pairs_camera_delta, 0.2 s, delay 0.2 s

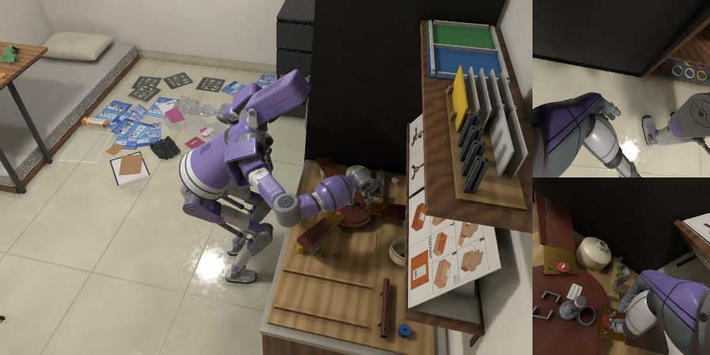R 422 91 1711, 18 77 61, 55 -60 58, 5, tips 15 33 124, 16 61 125, 6 44 74, -10 40 66. L -36 -6 2471, -58 81 5, -66 -43 -62, 96, tips 15 12 123, 21 -106 124, 4 -106 125, -13 -107 122. Base. Camera 2181, -1 -71 -71

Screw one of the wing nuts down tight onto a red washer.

R: position x=+0 y=+7 z=+6 rotation rx=-0.9 ry=-25.1 rz=-26.6 thumb thumb_x=+0 thumb_y=+1 thumb_z=+0 index index_x=+0 index_y=-1 index_z=+0 middle middle_x=+0 middle_y=+0 middle_z=+0 ring ring_x=+0 ring_y=+0 ring_z=+0 | L: position x=+0 y=+0 z=+0
